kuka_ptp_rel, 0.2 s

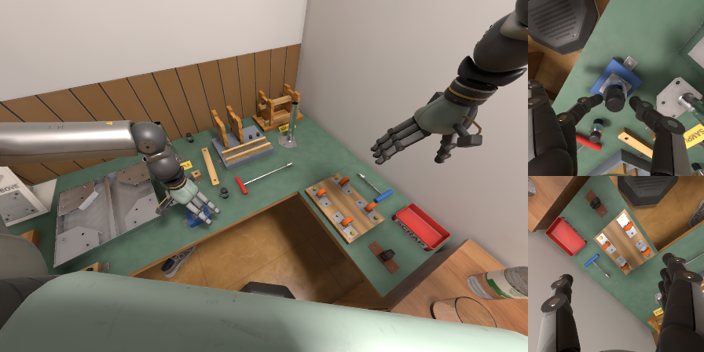R joints -27 138 36 110 -72 39 53, 479 -317 345, 0 0 -100, 0 100 0, 126, tips 0 -75 145, 23 74 147, 0 74 147, -23 74 147. L joints 102 62 -118 125 -72 -5 39, 406 304 83, 0 0 -100, 37 93 0, 39, tips 0 29 145, 23 -101 131, 0 -27 147, -23 -100 131. Torso joints 701. Base. Camera 129 9 660, 61 7 -79, 11 -99 0

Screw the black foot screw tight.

R: PTP_REL {A1 0.13, A2 0.07, A3 0.01, A4 -0.10, A5 -0.12, A6 0.17, A7 -0.11}
L: PTP_REL {A1 0.12, A2 0.04, A3 0.19, A4 0.23, A5 -0.35, A6 0.11, A7 26.15}
L: GRIP(38.1)
L: SET_ring({ring_x 0.0, ring_y -1.0, ring_z -1.0})
SET_torso({t1 -1.4})
